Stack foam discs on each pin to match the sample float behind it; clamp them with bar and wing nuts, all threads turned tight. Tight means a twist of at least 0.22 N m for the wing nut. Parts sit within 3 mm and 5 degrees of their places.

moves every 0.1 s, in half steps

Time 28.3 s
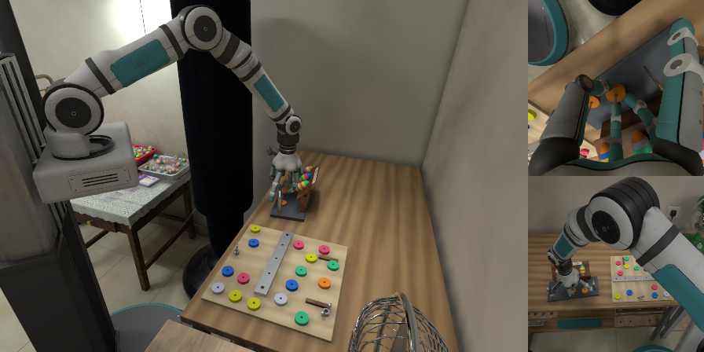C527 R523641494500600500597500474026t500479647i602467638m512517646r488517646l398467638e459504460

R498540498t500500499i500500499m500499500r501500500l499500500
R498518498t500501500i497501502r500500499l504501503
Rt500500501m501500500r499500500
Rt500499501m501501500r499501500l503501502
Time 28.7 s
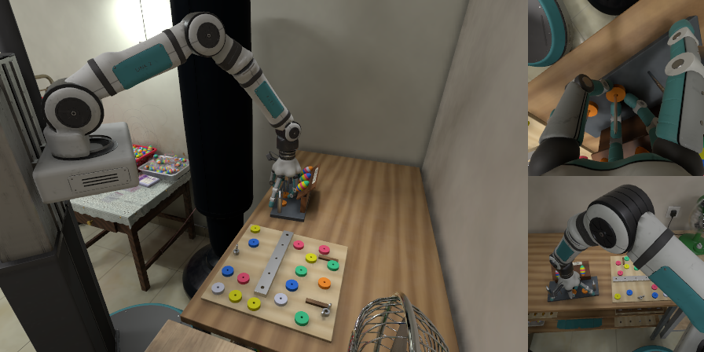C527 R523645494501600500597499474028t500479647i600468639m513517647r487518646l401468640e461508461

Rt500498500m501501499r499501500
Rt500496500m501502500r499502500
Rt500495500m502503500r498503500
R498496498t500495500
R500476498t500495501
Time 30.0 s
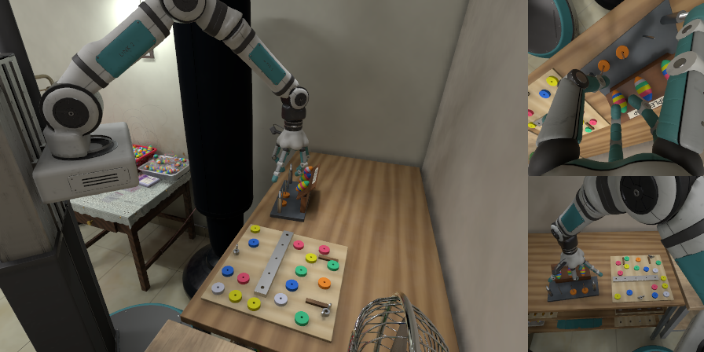C527 R526615483501600500597499474042t500471646i611464631m517523646r483523646l390464632e452488450

R534492384i502499498
R533502379
R533506379
R533512379i501500499
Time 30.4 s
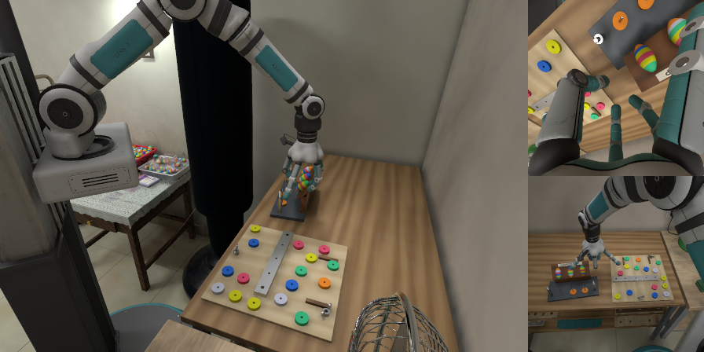C527 R533615458500600500597500475043t500470646i613463629m517524646r483524646l389464631e456488439

R535520382
R532530385
R532538387
R529544389
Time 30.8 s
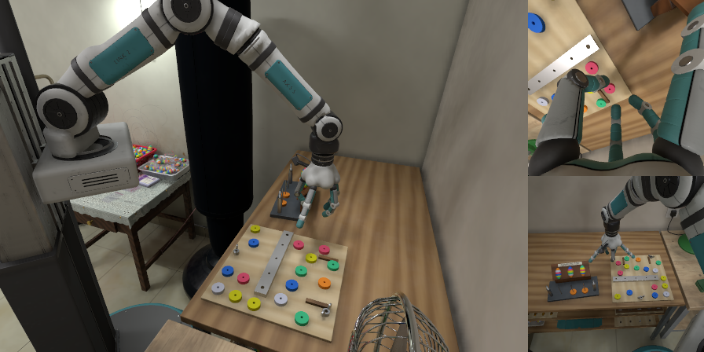C527 R542623430500600500597500475043t500470646i613463629m517524646r483524646l389464631e462494427

R529550391
R528552397
R527552405
R521540424
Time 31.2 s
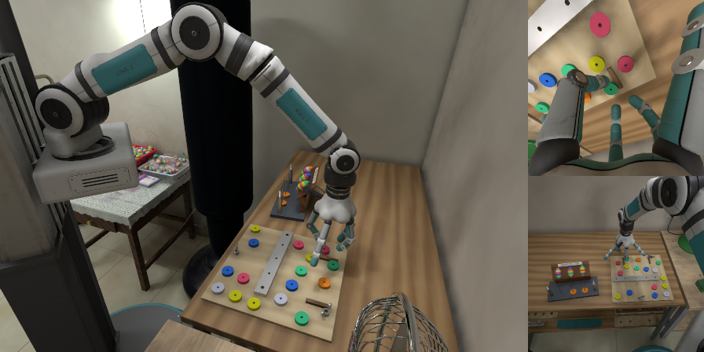C527 R548634408500600501597500474043t500470646i613463629m517524646r483524646l389464631e469505416

R513528447
R506512473
hold
hold
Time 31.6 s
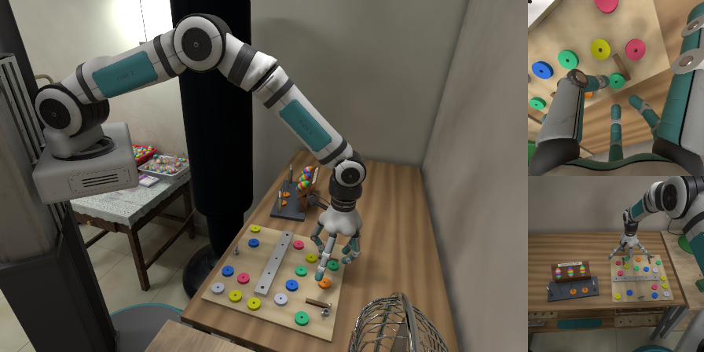C527 R549637402500600500597500474043t500470646i613463629m517524646r483524646l389464631e470510412

hold
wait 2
R498498502
R497498504
hold
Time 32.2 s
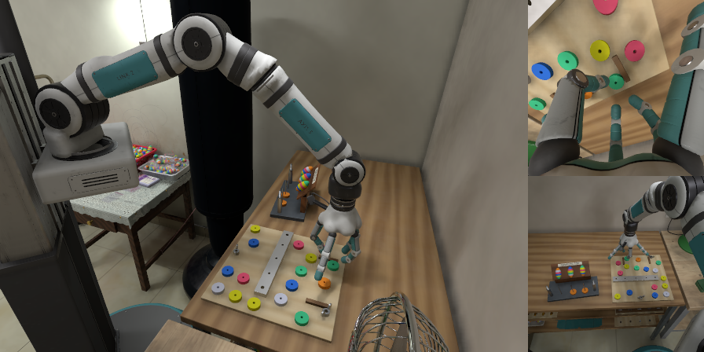C527 R549637403501600500597499474043t500470646i613463629m517524646r483524646l389464631e470510413

hold
hold
R498518500
R498538502500500502500t500501500m499499500r501499500
R498544502t500504500m498496500r503496500
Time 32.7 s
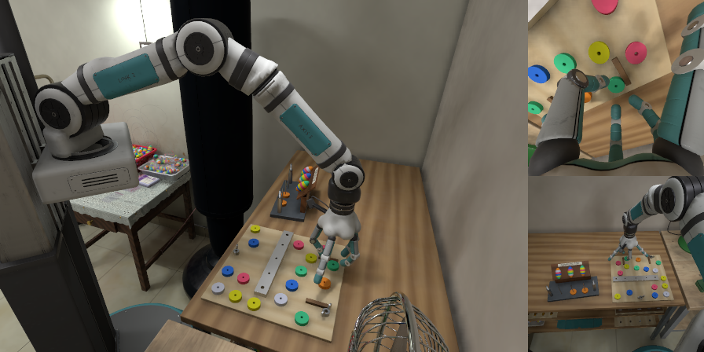C527 R549641403500600500597500474043t500470646i613463629m517524646r483524646l389464631e472513413

R498534500
R498520500t500504500m497496500r503496500
R498510500t500504500m497496500r502497500
Rt500501500m499499500r501499500
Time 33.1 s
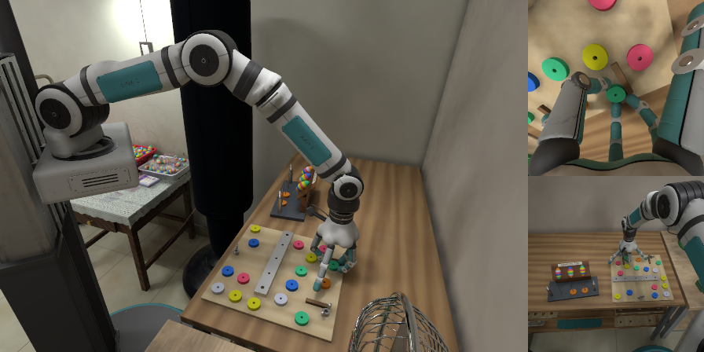C527 R549647403499600500597500474033t500475646i613463629m515520647r486519646l389464631e473517413

Rt500504498i497501502m498497498r502497498l499500499
Rt500507497i494502505m496495497r504495497l503501502
Rt500508496i494502505m495494496r504494496l506502505
R496494499t500505498i494502505m497495498r503496498l506502505
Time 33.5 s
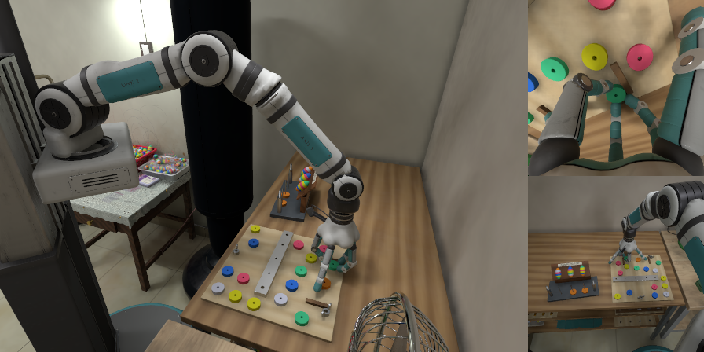C527 R549647403500600500597500474027t500479645i608465633m513518645r488517645l394466635e473517413

R496472501t500505498i494502505r503496498l504501503
R497444510i494502505l502501502
R491422539t500503499i494502504m498497499r502497499l502501501
R483414568i494502504
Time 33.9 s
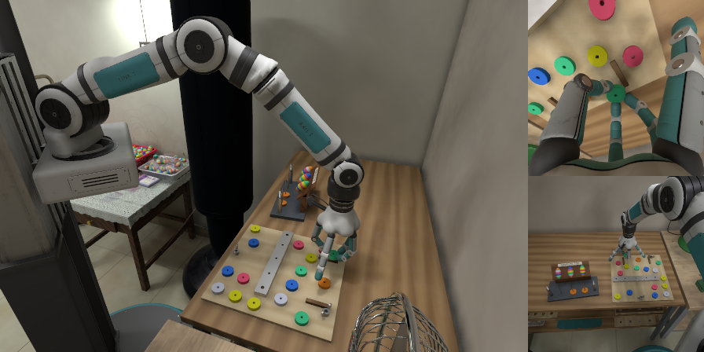C527 R549637407500600500597500474025t500479645i601467638m512517645r488516645l400468640e470509415

R477414592i493502504l501500500
R476418602t500505498i493502504r503497499l504501502
R475424606t500506497i493502504m497496498r503496498l505502503
R475428608t500507497i494502503m497495498r504496498l506502503
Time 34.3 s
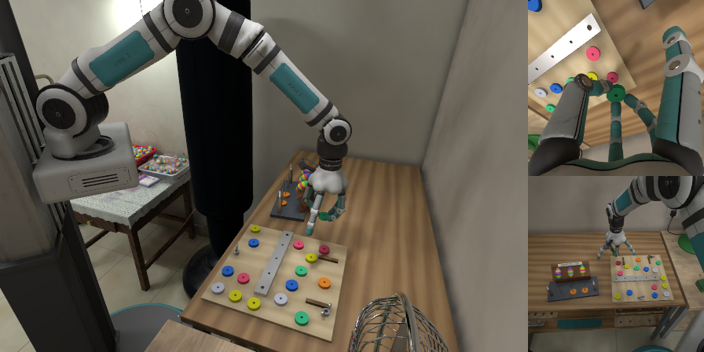C527 R544619428500600499597500474025t500480645i594470643m512517645r488516645l404469642e463494425

R474438614t500506497m497495497l505502503
R474452618t500506497m496495497r504495497l504501502
R471468621t500504498m497496498r503496498l504501502
R471484625t500505498
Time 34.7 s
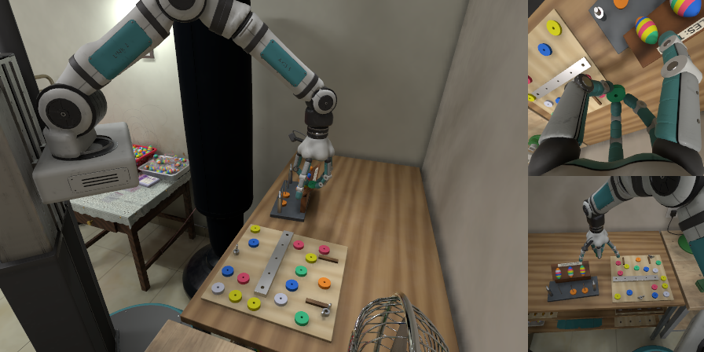C527 R538609453500600499597500474024t500480645i590471645m512516645r489516645l409470644e456488437

R470502627t500503499m498498499r502498499
R471516625
R471528623m499498499l500500499
R473534619i501500500m498498499r502497499l499500499
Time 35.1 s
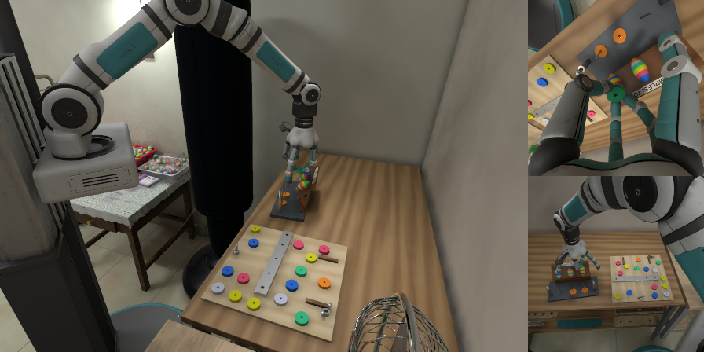C527 R532612481500600499597500474024t500480645i590471645m512517645r489516645l411471645e455491450

R474536618t500503499i502499499m499498499r501498499l498499499
R475534610r502497499l497499499
R478528586t500504498m498497499
R484518558m498498499
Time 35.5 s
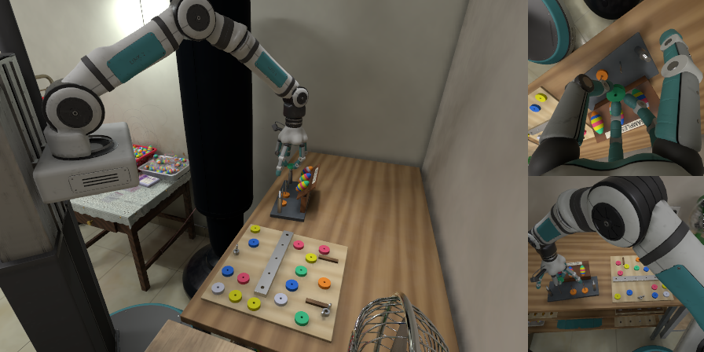C527 R527620505499600499597500474024t500480646i592470644m512517645r489516646l408470644e455499462

R492508527t500503499i501500499r502498499
Rt500502499i503499499m499498499l498499499
R500498498i504499498r501498499l496499498
Rt500501499i505498497m499499500r501499499l495498497
